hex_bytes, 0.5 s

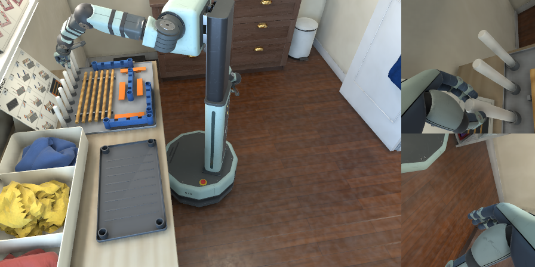R 165 1296 1558, 28 84 46, -96 25 13, 81, tips 13 -10 103, 18 89 104, 3 90 105, -11 90 102. L -687 888 1286, 0 100 -1, 81 -1 -58, 20, tips 13 -23 105, 20 -55 105, 5 -55 105, -9 -34 56. Base. Camera 1854, 0 74 67, 100 0 0

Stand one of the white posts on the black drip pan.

8008008008008008000008008008008008008008008008008008008008017FD82A800800800FF18067B07EC7FD8307F38008317F37FA8007ED800800800
